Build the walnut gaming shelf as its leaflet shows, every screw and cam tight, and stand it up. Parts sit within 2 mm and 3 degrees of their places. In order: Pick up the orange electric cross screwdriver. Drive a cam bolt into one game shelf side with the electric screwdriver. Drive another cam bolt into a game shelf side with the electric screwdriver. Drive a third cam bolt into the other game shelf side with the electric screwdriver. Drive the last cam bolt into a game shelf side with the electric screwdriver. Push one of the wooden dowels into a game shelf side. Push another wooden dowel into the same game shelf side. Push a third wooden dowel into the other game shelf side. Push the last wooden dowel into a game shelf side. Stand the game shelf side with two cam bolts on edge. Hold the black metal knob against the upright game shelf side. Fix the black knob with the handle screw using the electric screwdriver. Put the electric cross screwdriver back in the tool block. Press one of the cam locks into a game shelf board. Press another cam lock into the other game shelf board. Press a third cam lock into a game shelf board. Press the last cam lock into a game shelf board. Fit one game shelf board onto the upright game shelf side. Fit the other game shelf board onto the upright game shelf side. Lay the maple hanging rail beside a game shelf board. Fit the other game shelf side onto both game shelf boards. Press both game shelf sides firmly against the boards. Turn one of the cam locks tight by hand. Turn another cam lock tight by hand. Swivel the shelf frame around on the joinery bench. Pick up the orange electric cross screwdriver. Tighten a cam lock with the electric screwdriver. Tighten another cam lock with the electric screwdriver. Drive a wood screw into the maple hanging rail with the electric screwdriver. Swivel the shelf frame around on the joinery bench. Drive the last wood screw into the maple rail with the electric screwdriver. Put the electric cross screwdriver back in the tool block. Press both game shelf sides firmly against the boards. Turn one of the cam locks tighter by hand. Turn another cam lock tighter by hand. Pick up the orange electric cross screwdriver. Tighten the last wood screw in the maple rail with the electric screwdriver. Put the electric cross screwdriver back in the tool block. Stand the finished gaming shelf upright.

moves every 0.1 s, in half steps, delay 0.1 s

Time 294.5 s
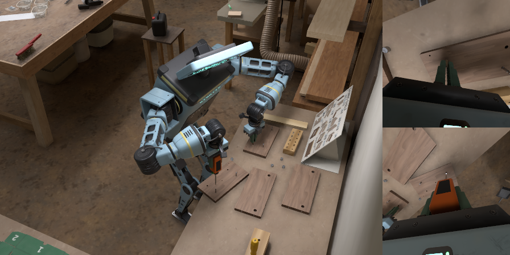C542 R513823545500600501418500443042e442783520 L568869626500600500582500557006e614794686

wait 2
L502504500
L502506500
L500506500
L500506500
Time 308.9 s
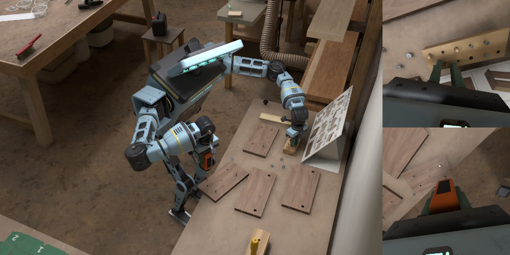C542 R503823550500600501418500443042e432783525 L622869616500600500582500557022e603795689

L500500500498500500478
hold
hold
hold
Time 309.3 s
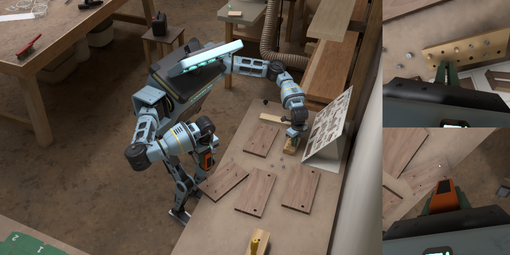C542 R503823550500600501418500443042e432783525 L622869616500600500582500557006e603796689

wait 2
L500490500
L500476500
L500456500e501472502
L495442505
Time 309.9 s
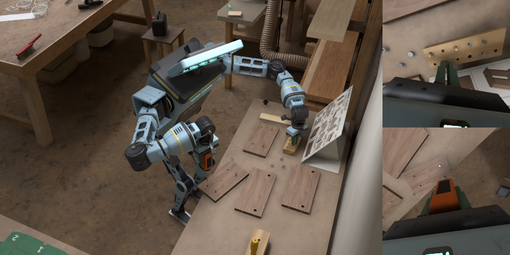C542 R503823550499600501418500443042e432783525 L622864616500600500582500557006e603793690

L477448527
L453470556501500502500
L433488578
L422506592e501494595
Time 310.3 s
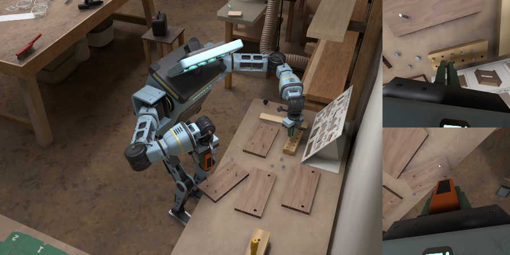C542 R503823550500600501418500443042e432783525 L613856626500600500582500557006e605788703

L416514597e495496594
L416514599e489502594
L413514600e483506593
L419516595e479508585
